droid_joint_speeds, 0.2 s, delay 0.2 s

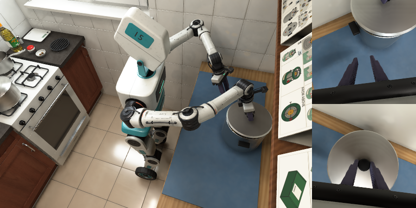R joints 108 5 -101 53 -82 78 -142, 650 -24 242, 34 6 -94, 19 -98 0, 36. L joints 108 44 -98 112 -95 73 -131, 516 138 202, 40 -15 -91, -35 -94 0, 39. Torso joints 390. Base. Camera 394 -747 1273, -22 54 -81, 96 26 -8

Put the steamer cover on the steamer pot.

[-0.05, 0.02, -0.02, 0.03, -0.03, -0.05, 0.02, 1.00, 0.00, 0.00, 0.00, 0.00, 0.00, 0.00, 0.00, 0.69, 0.000, 0.000, 0.000, 0.00]
